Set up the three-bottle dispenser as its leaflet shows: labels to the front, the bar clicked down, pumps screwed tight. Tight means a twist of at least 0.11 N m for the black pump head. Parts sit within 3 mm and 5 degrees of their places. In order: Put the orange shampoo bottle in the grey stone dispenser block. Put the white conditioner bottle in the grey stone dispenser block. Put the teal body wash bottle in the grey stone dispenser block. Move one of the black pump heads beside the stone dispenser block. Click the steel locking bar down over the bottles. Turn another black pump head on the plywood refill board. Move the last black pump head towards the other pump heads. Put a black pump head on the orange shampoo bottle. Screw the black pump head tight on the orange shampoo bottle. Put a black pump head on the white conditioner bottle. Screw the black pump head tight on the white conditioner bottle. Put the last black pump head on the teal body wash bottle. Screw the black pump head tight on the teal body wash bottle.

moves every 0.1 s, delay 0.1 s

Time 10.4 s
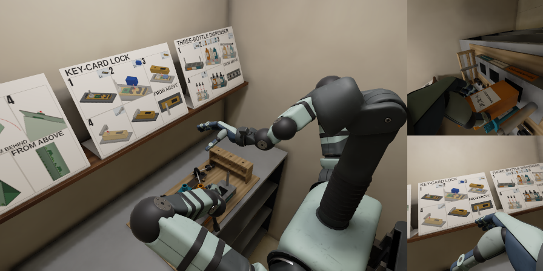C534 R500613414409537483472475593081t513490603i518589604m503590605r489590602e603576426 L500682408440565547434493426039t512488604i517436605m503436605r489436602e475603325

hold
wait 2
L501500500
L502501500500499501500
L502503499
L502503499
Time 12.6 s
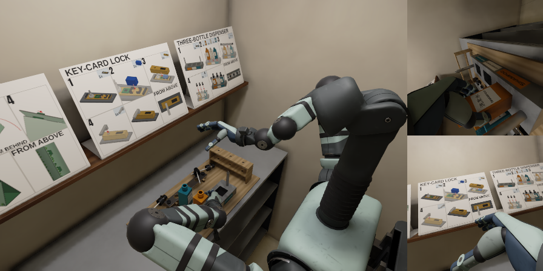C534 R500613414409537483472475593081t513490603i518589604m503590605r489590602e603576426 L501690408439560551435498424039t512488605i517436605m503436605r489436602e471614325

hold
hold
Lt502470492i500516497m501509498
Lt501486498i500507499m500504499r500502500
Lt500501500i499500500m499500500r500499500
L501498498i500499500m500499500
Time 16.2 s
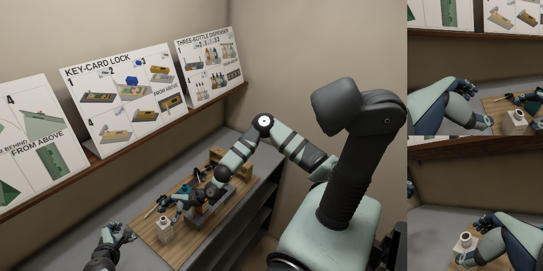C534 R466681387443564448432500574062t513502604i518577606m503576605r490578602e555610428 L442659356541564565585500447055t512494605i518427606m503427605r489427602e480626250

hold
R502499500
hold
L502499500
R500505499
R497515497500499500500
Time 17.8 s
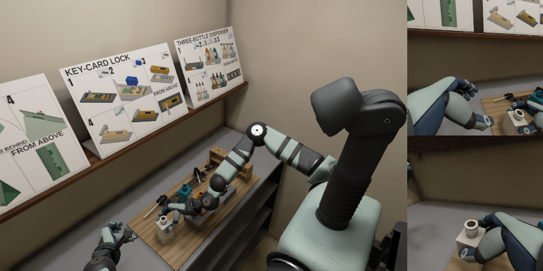C534 R463691384444564448432500573043t513511604i518566606m503567605r490566602e550618425 L442659356541564565585500447055t512494605i518427606m503427605r489427602e480626250

Rt501518497i500492499m501494499r500498500
Rt502530493i500486497m501491498r500496499
Rt503532491i500483496m500491497
Rt503532490i499482496m500489497r500495499
Ri499482496
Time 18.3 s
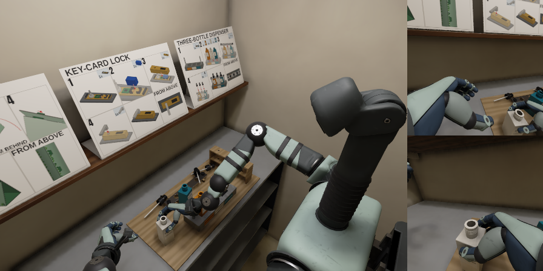C534 R463691384444564448432500573039t513514604i518565605m503565605r489565602e550618425 L442659356541564565585500447055t512494605i518427606m503427605r489427602e480626250

R502499500t502532490
R503499500
hold
R502499500
hold
R502498500
R502492500
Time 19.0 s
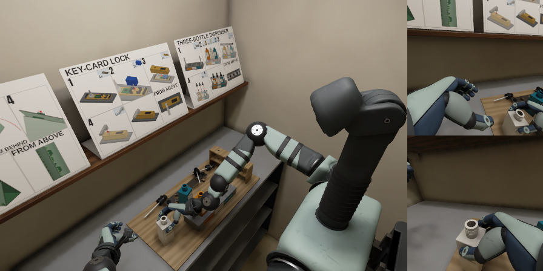C534 R463691384444564448432500573039t513514605i517565605m503565605r489565602e550617426 L442659356541564565585500447055t512494605i518427606m503427605r489427602e480626250

R501484500
R502472501
R505462503500499499500
R510454507
R515450512501499500500
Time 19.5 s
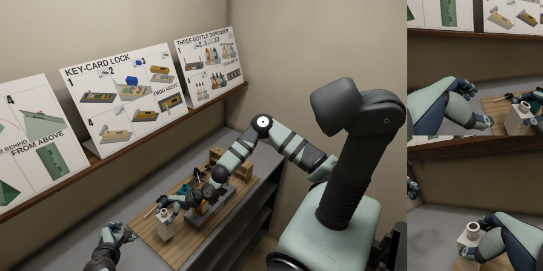C534 R465675386445564447431501572039t513514605i517565605m503565605r489565602e556606427 L442659356541564565585500447055t512494605i518427606m503427605r489427602e480626250

R521451517502498500500
R526456522502497500500
R531462525501497500500e546484518
R535468529501497500500
R539475531502497500500
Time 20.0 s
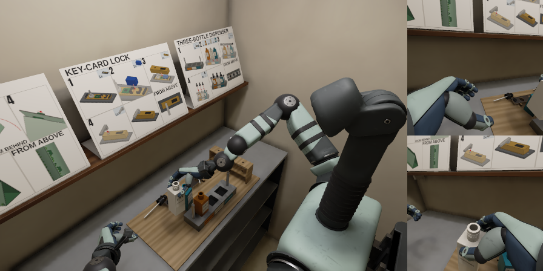C534 R479653398447566446428499569039t513514605i517565605m503565605r489565602e580594435 L442659356541564565585500447055t512494605i518427606m503427605r489427602e480627250

R541482532502497500500
R542491534502496500500
R542501534502496499500
R539515531501497499500
R534528527501497500500
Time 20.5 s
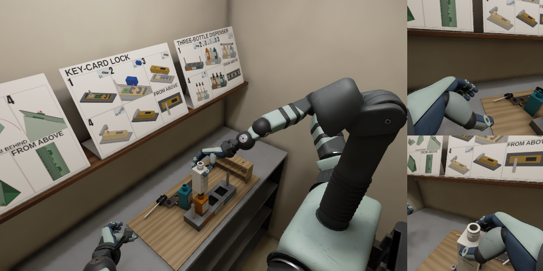C534 R500651416451568445424497564039t513514605i517565605m503565605r489565602e608600444 L443659356541564565585500447055t512494605i518427606m503427605r489427602e480627250

R525540520501497500500
R516545512501498500500
R509542506501499500500e501526509
R504534502
R502525500
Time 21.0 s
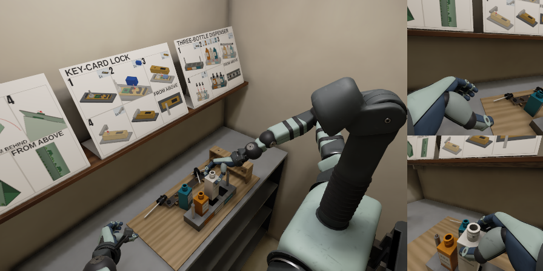C534 R508674423453569445422496562039t513514605i517565605m503565605r489565602e614614450 L442659356541564565585500447055t512494605i518427606m503427605r489427602e480626250

R501518499
R501509499
hold
Rt501532490m500490498
hold
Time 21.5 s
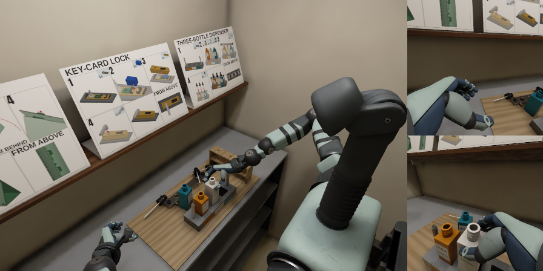C534 R508679423453569445422496562039t513514605i517565605m503565605r489565602e612617450 L443659356541564565585500447055t512494605i518427606m503427605r489427602e480626250

R501499499501500500500
R501498498505501500500
R501497498509501499500
R501497498507501499500
R501498499503501500500
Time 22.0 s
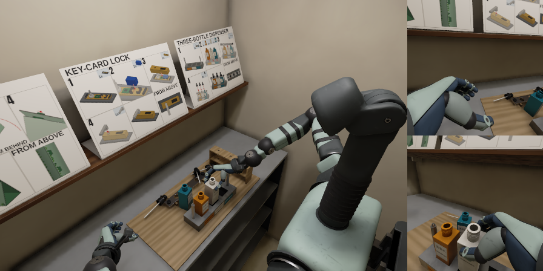C534 R508678423453574452422491562039t512514605i517565605m502565605r489565602e611615450 L442659356541564565585500447055t512494605i518427606m503427605r489427602e480626250

hold
hold
hold
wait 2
R501500499
hold
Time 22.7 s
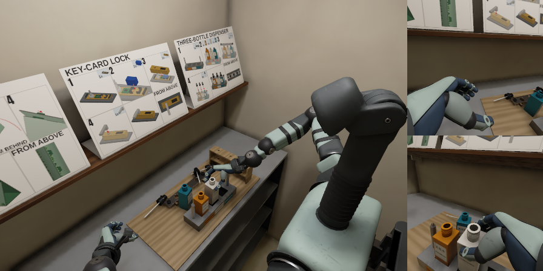C534 R508678422452574453423490563039t512514605i517565605m502565605r489565602e611615450 L443659356541564565585500447055t512494605i518427606m503427605r489427602e480626250

hold
hold
R501496500500500499500
R501495500501500498500
R501496500501500498500
hold
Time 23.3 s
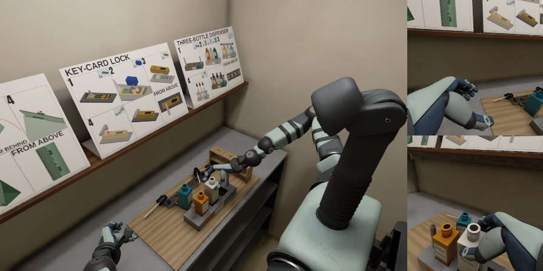C534 R508678423454575453423491563039t512514605i517565605m502565605r489565602e610613450 L443659356541564565585500447055t512494605i518427606m503427605r489427602e480626250

hold
hold
hold
R501501499
R501502499499500501500
R502503499
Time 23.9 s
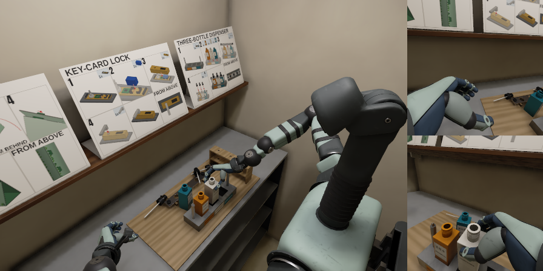C534 R508678422454575453423492563039t512514605i517565605m502565605r489565602e610613450 L442659356541564565585500447055t512494605i518427606m503427605r489427602e480626250

R502503500
R502502499
R501501498
R501500496
R501501497499500500500
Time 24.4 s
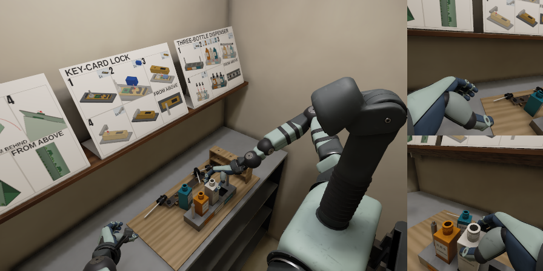C534 R508680422454575453423492563039t512514605i517565605m502565605r489565602e609614450 L443659356541564565585500447055t512494605i518427606m503427605r489427602e480626250

R502502501497500500500
R502503504496500500500
R501503504496500500500
R501504504497500499500
R501504503497500499500
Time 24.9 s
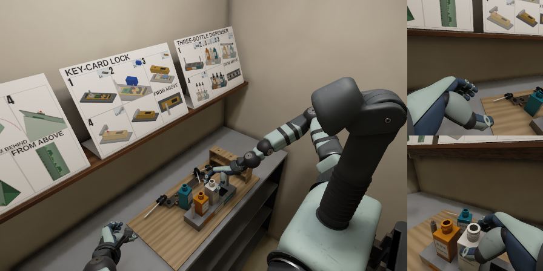C534 R508682423454572448422496563039t512514605i517565605m502565605r489565602e610616450 L443659356541564565585500447055t512494605i518427606m503427605r489427602e480626250

R501504502
R501504501
R501504500
R501504499
R501505499
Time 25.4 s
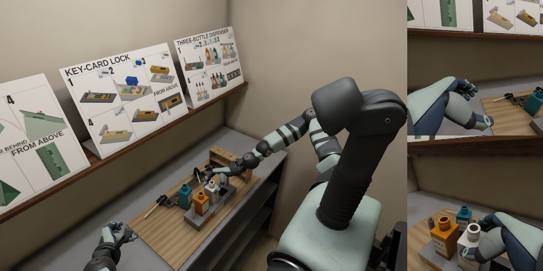C534 R508685423455572447422498563039t512514605i517565605m502565605r489565602e609617451 L443659356541564565585500447055t512494605i518427606m503427605r489427602e480626250

R501504500
hold
R502500500
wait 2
Rt502522495i501488498m500494499r501497500
Rt500505500i500497500m500498500r500499500
Rt500499500i499500500m500501500r500501500
R502498500i499501500
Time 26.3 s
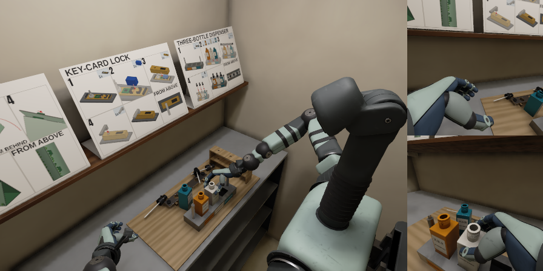C534 R508686424454572447423497563041t512512605i517566605m502566606r489566602e608618451 L443659356541564565585500447055t512494605i518427606m503427605r489427602e480626250

R504492502t500500499i500501500m500501500r500501500
R505483505t500499500i500501500m500502500r500502500
R503470507499499501500t500497500i500504500m500504500r500504500
R497463507499497501500t500493500i500507500m500507500r500507500
R478472508497493501500t500492500i501510500m501509500r500510500
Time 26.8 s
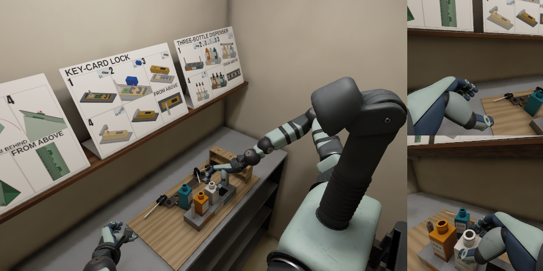C534 R509676426454571446422497562048t512509605i517570606m502570606r489569602e613613449 L443659356541564565585500447055t512494605i518427606m503427605r489427602e480626250

R458486509496490501500t501493500e460495501
R450505509495489501500i501503500r500503500e448507502
R452519506496490502500t500499500m500500499e447518501
R463524502497492502500i500499500m500499500
R477523498497494502500
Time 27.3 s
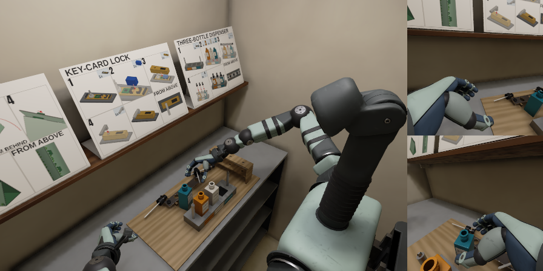C534 R486677429464566434412500547063t513502605i518578606m503577605r489577602e589617449 L442659356541564565585500447055t512494605i518427606m503427605r489427602e480626250

R490513498
R499504499
hold
hold
hold
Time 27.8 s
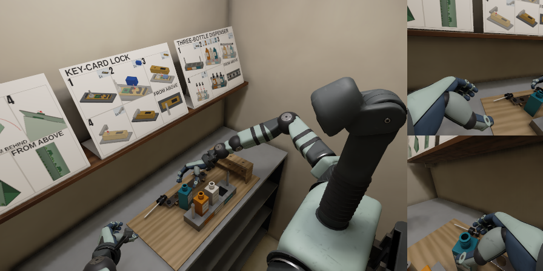C534 R482681428466564431410499544062t512502605i518577606m503576605r489577602e585620449 L443659356541564565585500447055t512494605i518427606m503427605r489427602e480626250

hold
R501500501
hold
hold
R502499500
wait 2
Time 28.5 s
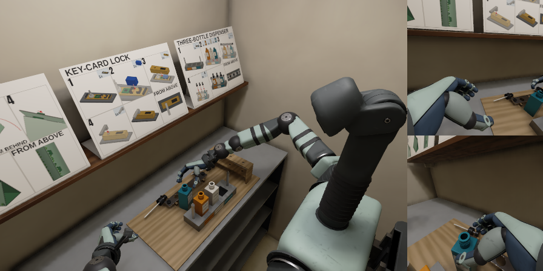C534 R482682429466564431410500544062t512502605i518577606m503576605r489577602e585621449 L442659356541564565585500447055t512494605i518427606m503427605r489427602e480626250

R499509496500499500500
R497519491t500501500m500498500r500499500
R496523490t500505500i500496500m500495500r500496500
R497520491500500500500r500496500
R499512495t500504500i500496500m500495500r500496500
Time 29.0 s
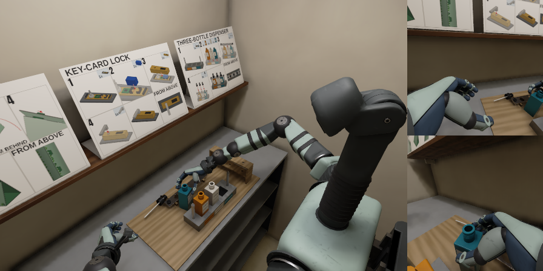C534 R480691425467564431410500543055t512505605i518574606m503572605r489574602e581625448 L442659356541564565585500447055t512494605i518427606m503427605r489427602e480626250

Rt500504500i500496500m500495500r500495500
Rt500504500i500496500m500495500r500495500
Rt500504500i500496500m500495500r500495500
Rt500504500i500495500m500494500r500495500
R501500500t500504500i500495500m500499500r500495500
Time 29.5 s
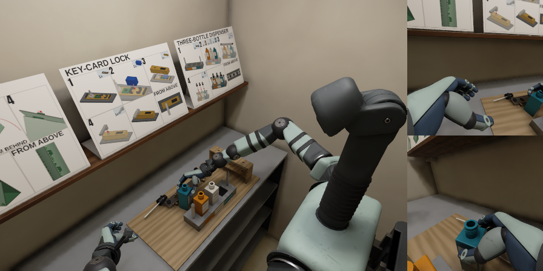C534 R480691425467564431410500543043t512510605i518567606m503566606r489566602e580626448 L442659356541564565585500447055t512494605i518427606m503427605r489427602e480626250

Rt500499500i500495500r500495500
Ri500495500r500499500
Rt501512499i500494499m500495499r500498499
Rt502525495i500490498m500492498r500497499
Rt503534491i499485496m500490497r500496499
R502499499t502532491i499484496
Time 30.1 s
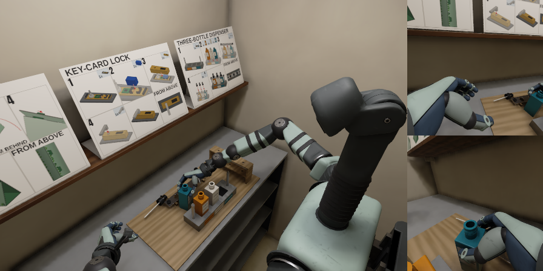C534 R480692425467564431410500543040t513512604i518564605m503564605r489564602e580626448 L442659356541564565585500447055t512494605i518427606m503427605r489427602e480626250

R502495499t502532491i500482496m501488497r501495499
R502489500
R501478501
R503468500
R507458501500501500500
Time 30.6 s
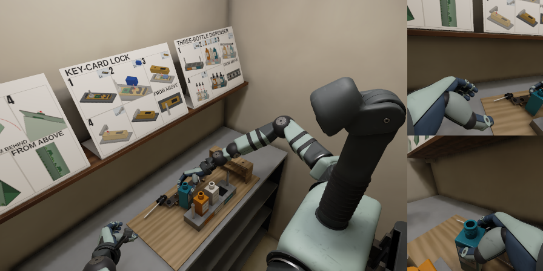C534 R480685425467564431410500543039t513512605i518564605m504564605r490564602e582621448 L442659356541564565585500447055t512494605i518427606m503427605r489427602e480627250

R511452503501502500500
R517449504501503500500e526474499
R524452506501504500500
R532456508502505500500 L502499500
R538462510502506500500
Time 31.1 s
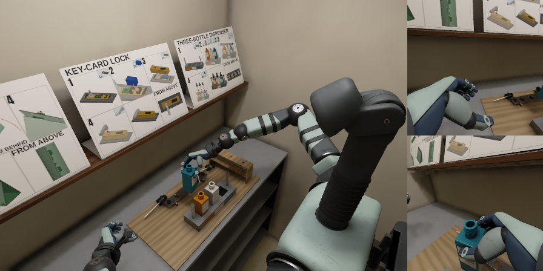C534 R488660427463565434412499548039t513512605i518564605m504564605r490564602e599607447 L442659356541564565585500447055t512494605i518427606m503427605r489427602e480627250

R544471512502506500500
R549483514502506500500
R548500513502507500500
R543519511502507500500
R533535509502505500500
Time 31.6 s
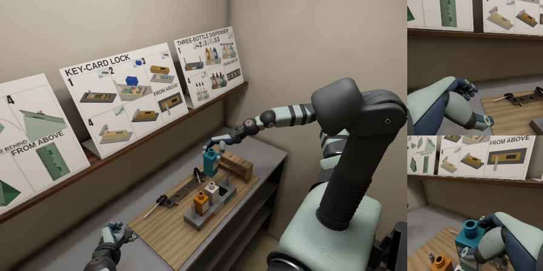C534 R512652434454567442419497559039t513512605i518564605m504564605r490564602e626610446 L443659356541564565585500447055t512494605i518427606m503427605r489427602e480627250

R521544506501504500500
R511544502
R505538500501501500500
R503529500
R502521499
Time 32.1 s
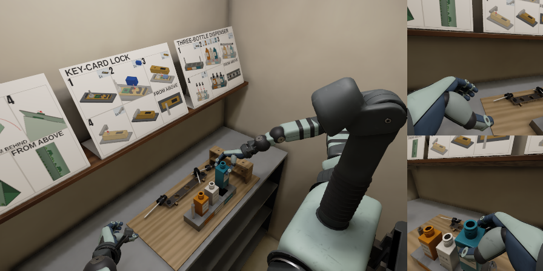C534 R519674437451568446423495563039t513512605i518564605m504564605r490564602e629620447 L442659356541564565585500447055t512494605i518427606m503427605r489427602e480627250

R501513499
hold
hold
hold
hold
hold
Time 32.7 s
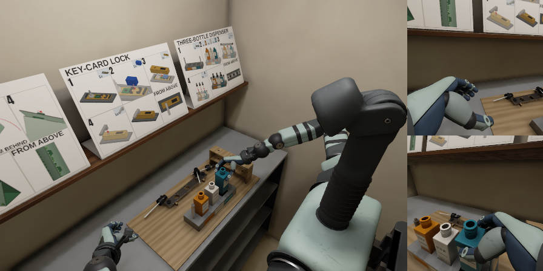C534 R520679437451568446423495563039t513512605i518564605m504564605r490564602e628621448 L443659356541564565585500447055t512494605i518427606m503427605r489427602e480627250

R501498498
hold
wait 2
R501500500
R500503500500499501500
R500504500
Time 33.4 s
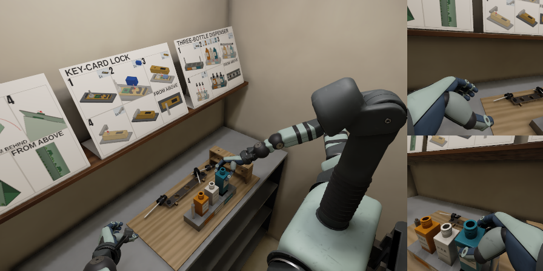C534 R519680436451568445422495563039t513512605i518564605m504564605r490564602e628621448 L443659356541564565585500447055t512494605i518427606m503427605r489427602e480627250

R501504500
R501503500
R501502499
R502501498
R502501496
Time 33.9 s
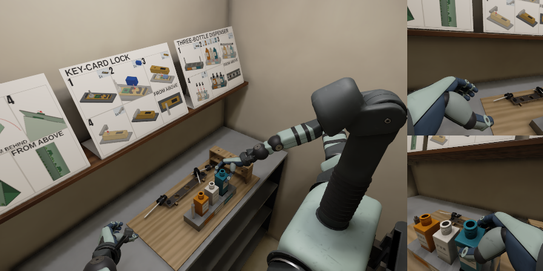C534 R519682436451568445422495563039t513512605i518564605m504564605r490564602e627621448 L443659356541564565585500447055t512494605i518427606m503427605r489427602e480627250

R501501496499500500500
R501502499497500500500
R501503503496500500500
R501504504496500500500
R501504503496500500500
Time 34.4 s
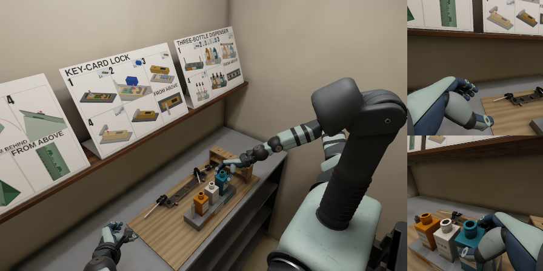C534 R519683437451565442422498563039t513512605i518564605m504564605r490564602e626622449 L443659356541564565585500447055t512494605i518427606m503427605r489427602e480627250

R501504502497500500500
R501504502
R500504501
R501504500500500500500
R501504500e499505501
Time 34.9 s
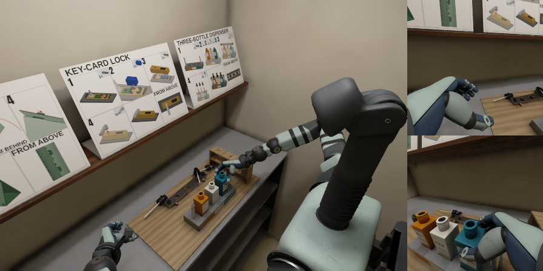C534 R519686437452564440422500563039t513512605i518564605m504564605r490564602e625623449 L443659356541564565585500447055t512494605i518427606m503427605r489427602e480627250

R501504500
R501504500
R501502499t502533490m500489497r500496500
hold
hold
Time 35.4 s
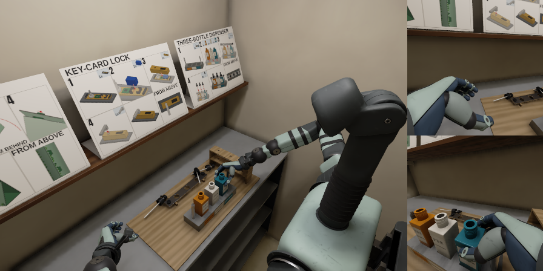C534 R519688438452564440422500563039t513512605i518564605m504564605r490564602e624625450 L443659356541564565585500447055t512494605i518427606m503427605r489427602e480627250

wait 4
R501500500
hold
hold
hold
Lt500502500i500497500m501499500r500502500
Lt500508500i501491500m501494500r501518494
Lt500513499i502487499m502488500r501532480
Lt500513499i502488499m502486500r502534461
Lt500509499m501490500r502519463
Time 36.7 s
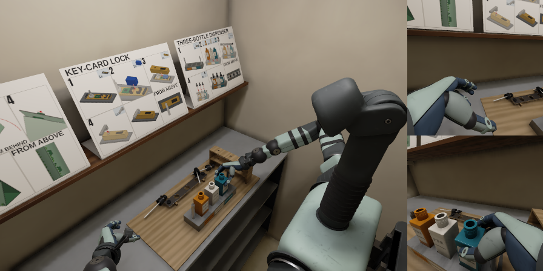C534 R519688438452564440422500563039t513512605i518564605m504564605r490564602e624625450 L443659356541564565585500447079t512506604i519414605m505416606r490460581e480627250

Lr501506478
hold
Lr500500496
R501500499t500522495i499488498m500493498r500497500 Lt500494501i500502500m500502499
Rt500505500i500497500m500498500r500499500 Lt500490501i500505501m500505500r500500497
R502499500t500499500i500501500m500501500r500501500 Lt500488501i500508501m500508500
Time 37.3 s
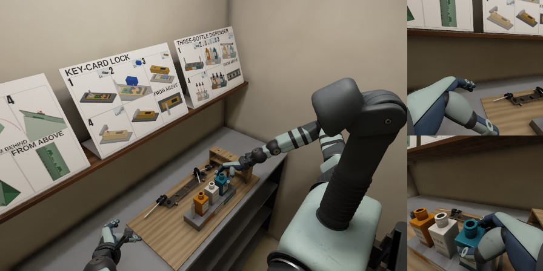C534 R519688438452564440422500563040t513511605i518564606m504564605r490564603e624625450 L443659356541564565585500447078t512505604i520414605m505413605r491466556e480627250

Li500509500m500510500
R502497500i500501500m500501500r500501500 L501498499499498500500t500495500i500510500m500511500
R503491502t500500499i500501500m500501500r500501500 L500495496497491499500t500495500i500504500m500505500
R506482506t500497500i500503500m500504500r500504500 L500493493496483498500i500504500m500505500
R509471510t500494500i500507500m500507500r500507500 L499492489495475497500t500494500m500502500
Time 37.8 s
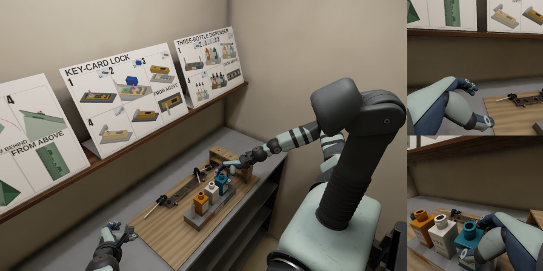C534 R520684439452564440422500563045t513509604i518567606m504567606r490567603e627624449 L442658355533566568591497459056t512494605i520425605m505425605r491466555e481627249

R510464516500502499500t499493500r500507500 L497494485495471497500t500499500i501500500m500501500
R511462524500510497500t499497500 L495496484496469499500i500502500m500502500
R511465528499518495500t500501500 L495498484497469500500
R511470527499524494500t500502500i499500500 L495499484498469500500i500502500
R511476523500528494500t500502500 L495501484500469502500
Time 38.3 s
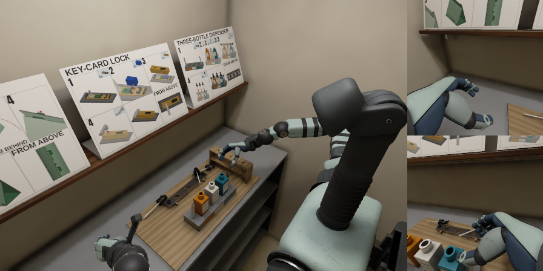C534 R525666452443566452440506579055t513505604i518573606m504573606r490573603e636621444 L438656346494570572599493515052t512493605i520428605m505428605r491466555e480621251

R510481520501530496500 L496504486501469504500
R508484518501530498500 L497506488502471505500e490448549
R508488517501530499500 L498507492502476505500e495445557
R508491516502530500500e476472502 L499506495502481505500e500454557
R506495513504530502500 L500504497501489503500e501474537
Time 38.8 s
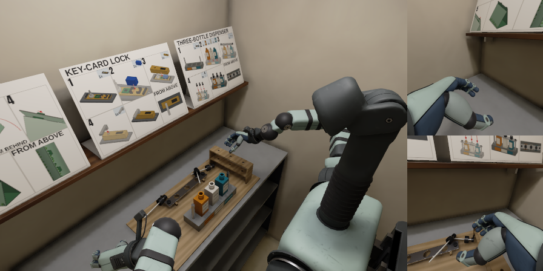C534 R529658464429569490492506599055t513506604i517573606m504573606r490573603e631610444 L435659341455565562581500559052t512493605i520428605m505429605r491466555e476597275

R505498510505529504500 Le501491514
R503502505505524504500
R501505501504518503500 L500500497
R500504500502509502500
hold
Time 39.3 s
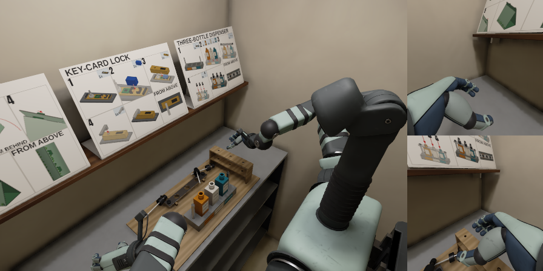C534 R530659468427565523530500595055t513506604i517573606m504573606r490573603e610596442 L434659340452564560579500562052t512493605i520428605m505429605r491466555e476595279

R502501501500501500500
R502500500
hold
hold
hold
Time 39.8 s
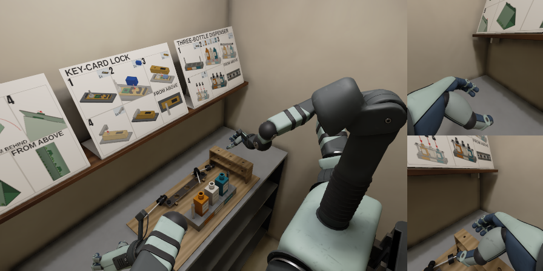C534 R530659469427565524531500595055t513506604i517573606m504573606r490573603e609596442 L434659340452564560579500562052t512493605i520428605m505429605r491466555e476595279

L501500499
R501499499 L501500499
hold
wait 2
B501498494
L501499499 B505494480
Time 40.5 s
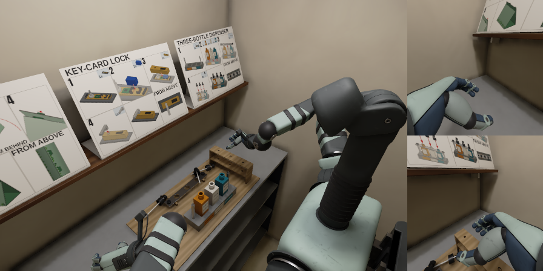C534 R531659469428565524531500595055t513506604i517573606m504573606r490573603e610596442 L434659341453564560579500561052t512493605i520428605m505429605r491466555e476595280

B509488462
B512483448
B513480442
B513480444
B511484452
